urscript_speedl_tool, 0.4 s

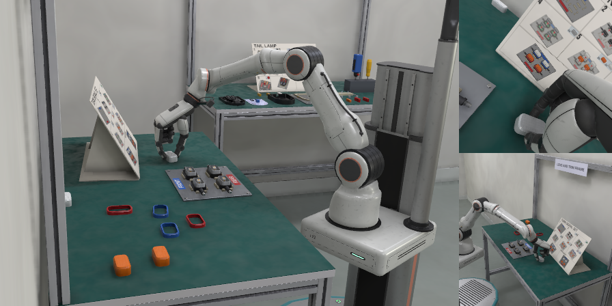R -185 630 1903, 0 100 0, -95 1 -31, 11, tips 17 44 176, 25 91 178, 9 61 98, -14 57 88, -30 57 80. Base. Camera 1459, 1 31 95, 100 -4 0

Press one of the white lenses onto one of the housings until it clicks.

speedl(in_tool([0.137, -0.019, -0.092, 0.00, 0.00, 0.00]), a=5)
rq_move(255)
set_thumb([0.005, 0.000, 0.001])
set_index([0.000, 0.000, 0.000])
set_middle([0.000, 0.000, -0.012])
set_ring([0.000, 0.003, -0.012])
set_little([-0.002, 0.003, -0.010])
set_base([0.000, 0.000, 0.000])
